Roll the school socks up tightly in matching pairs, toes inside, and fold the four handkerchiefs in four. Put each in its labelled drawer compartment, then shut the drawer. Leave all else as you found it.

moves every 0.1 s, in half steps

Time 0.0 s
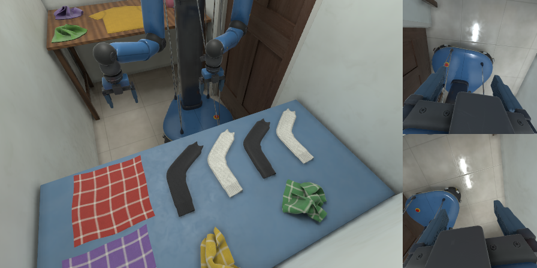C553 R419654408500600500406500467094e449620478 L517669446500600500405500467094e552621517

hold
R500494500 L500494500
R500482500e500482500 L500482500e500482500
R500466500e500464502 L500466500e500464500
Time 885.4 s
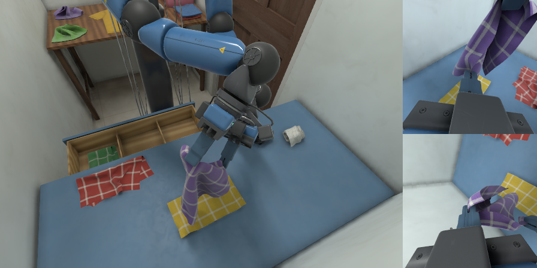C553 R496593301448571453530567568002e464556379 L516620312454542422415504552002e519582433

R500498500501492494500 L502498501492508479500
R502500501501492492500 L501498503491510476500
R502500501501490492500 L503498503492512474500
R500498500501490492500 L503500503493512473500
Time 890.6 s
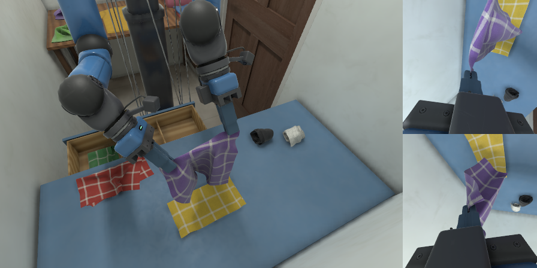C553 R486604303566571474491541591002e421582391 L520590319534582455473555579002e505575418

hold
hold
hold
hold
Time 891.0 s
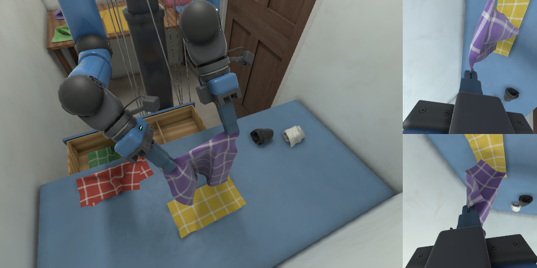C553 R486604303566571474491541591002e421582391 L520590319534582455473555579002e505575418

hold
hold
R500500500500500500534
hold
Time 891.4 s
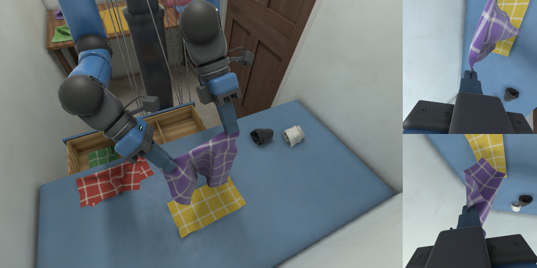C553 R486604303566571475491541591002e421582391 L520590319534582455473555579002e505575418

hold
hold
hold
hold
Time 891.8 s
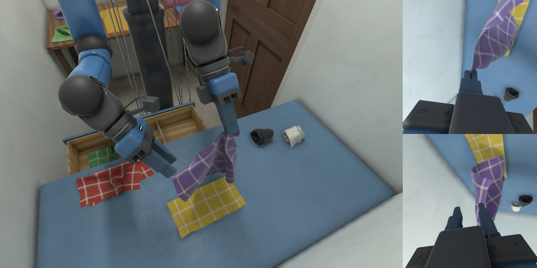C553 R486604303566571474491541591036e421582391 L520590319534582455473555579002e505575418

hold
hold
hold
hold
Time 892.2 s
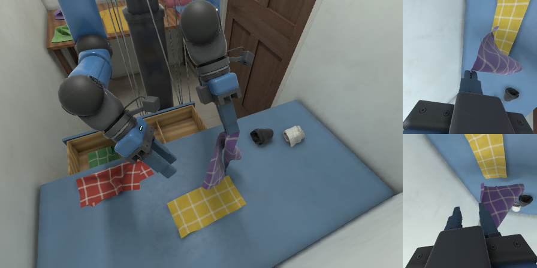C553 R486604303566571474491541591036e421582391 L520590319534582455473555579002e505575418

hold
R497498501
R490490502
R479482503500498500503
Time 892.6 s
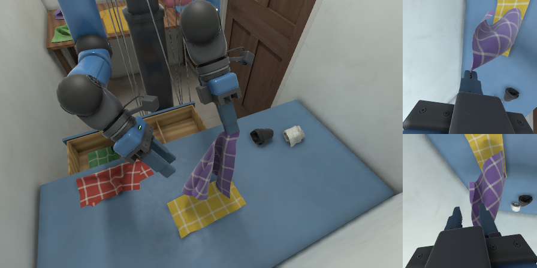C553 R485603303566571474491541591036e421582391 L520590319534582455473555579002e505575418

R467476505 L497498501501498498500
R460472506500500500504
R459478508503500499500 L498498499502498496500
R463490509504500495500 L498498499502496495500
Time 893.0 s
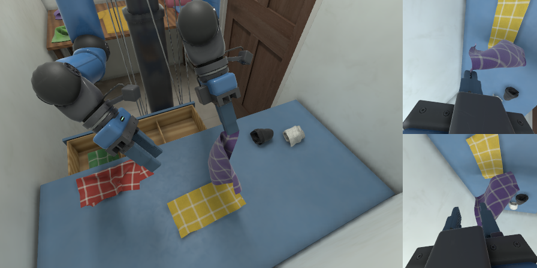C553 R477598305566571475490541591040e418583392 L520590319536582456473555579002e505575418

R469506510508502488500 L497498501504494491500
R473520512513504482500 L497496501506490487500
R475536511514504478500 L495496498507488485500
R479546512514504478500 L491498496507490484500
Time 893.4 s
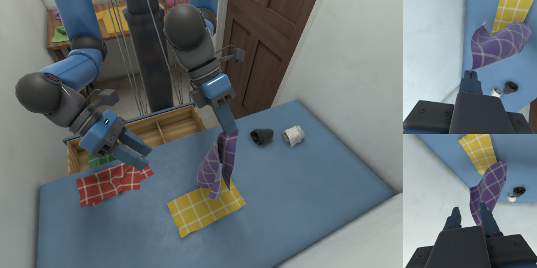C553 R471601307573565479496535594040e414584396 L519589319544580460472554579002e502572415

R481552513514504480500 L490498498507490484500
R484554515514504480500 L488496497507488485500
R488552517514504480500 L488496497507488484500
R492548518514504480500 L490498498507488484500
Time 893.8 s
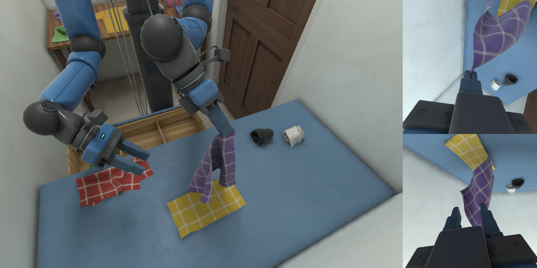C553 R467612310582554483504525597040e412586400 L517589318557576469472554580002e497569410

R495544520514504480500 L490498498506488483500
R500542524514504480497 L491496496506488481500
R504540526514504480500 L490498498509486480500
R505538527514504480496 L488498497509486480500
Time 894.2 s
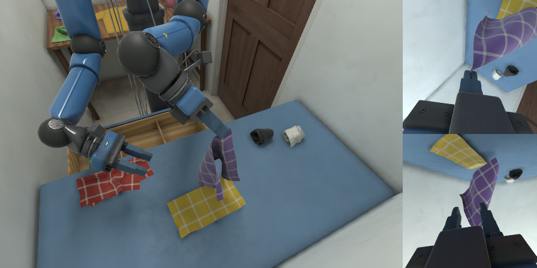C553 R466622315589542485510513599040e411586403 L515588317570568479472553580002e493563405

R508536526513504482500 L490498498508488482500
R511532525512504483500 L490500498507490485500
R510524522508502486500 L493500497505492489500
R508516517507502490500 L496500498503494493500
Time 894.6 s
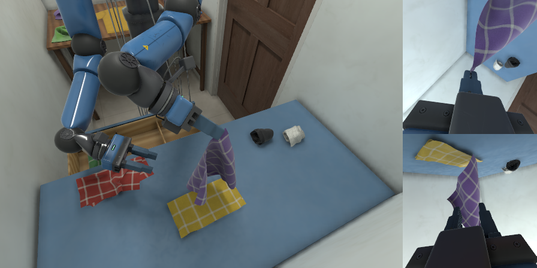C553 R469631321595529486514502599036e411587404 L512588317581558490472552581002e488556399

R505508509 L497500501502496496500
hold
L500498500
L500498500500500500500
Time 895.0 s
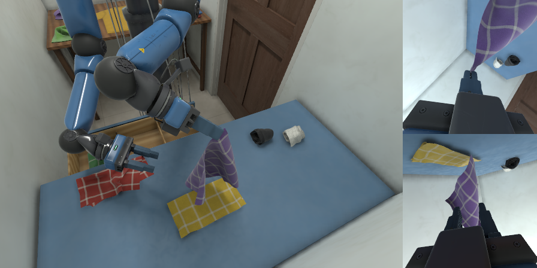C553 R469632322595528486515500599036e411587405 L512588317582557492472552580002e488554398

hold
hold
hold
hold
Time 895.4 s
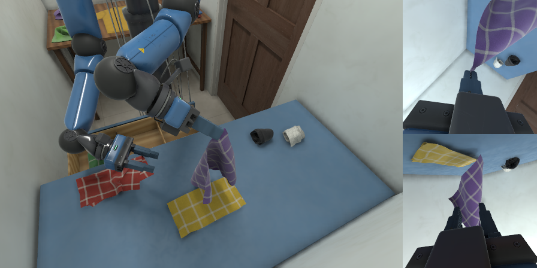C553 R469632322595528486515500599036e411587405 L512588316582557492472552580002e488554398

hold
hold
hold
hold
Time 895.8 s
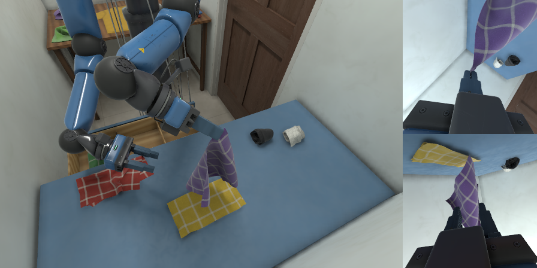C553 R469632322595528486515500599036e411587405 L512588317582557492472552580002e488554398

hold
hold
hold
hold
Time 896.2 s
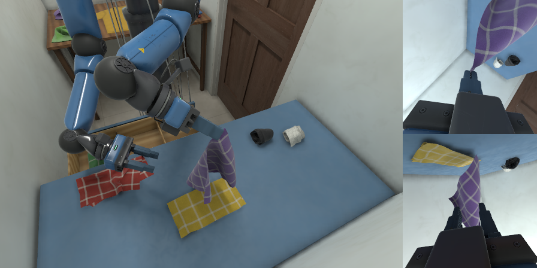C553 R469632322595528486515500599036e411587405 L512588316582557492472552580002e488554398

hold
hold
hold
hold
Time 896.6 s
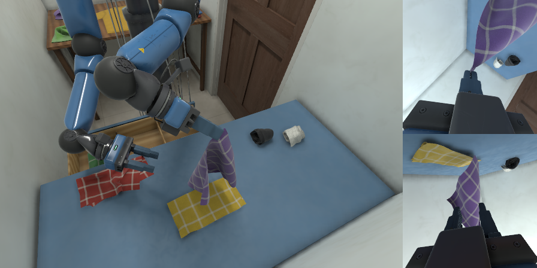C553 R469632322595528486515500599036e411587405 L512588316582557492472552580002e488554398

hold
hold
hold
hold
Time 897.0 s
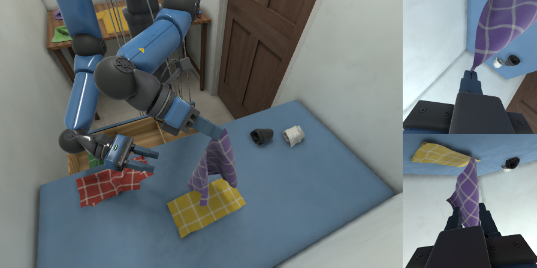C553 R469632322595528486515500599036e411587405 L512588316582557492472552580002e488554398

hold
hold
hold
hold
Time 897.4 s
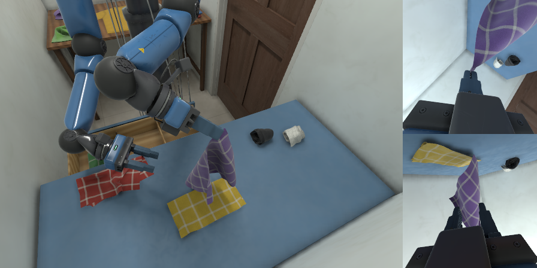C553 R469632322595528486515500599036e411587405 L512588316582557492472552580002e488554398

hold
hold
hold
hold
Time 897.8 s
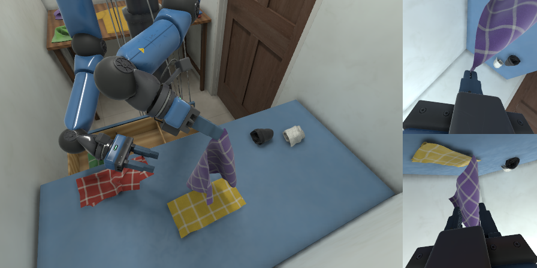C553 R469632322595528486515500599036e411587405 L512588316582557492472552580002e488554398

hold
hold
hold
hold
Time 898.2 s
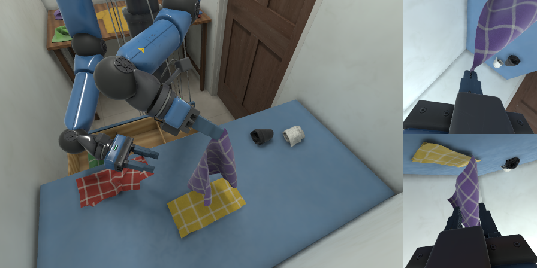C553 R469632322595528486515500599036e411587405 L512588316582557492472552580002e488554398

hold
hold
hold
hold
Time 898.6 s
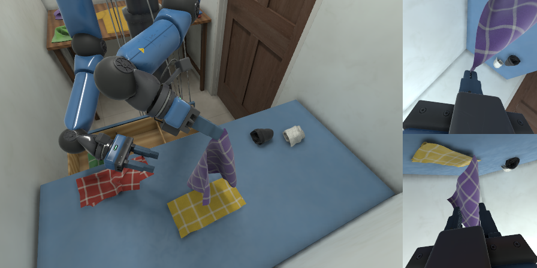C553 R469632322595528486515500599036e411587405 L512588316582557492472552580002e488554398

hold
hold
hold
hold
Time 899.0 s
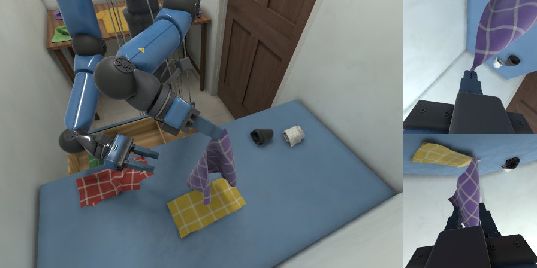C553 R469632322595528486515500599036e411587405 L512588316582557492472552580002e488554398

hold
hold
hold
hold
hold
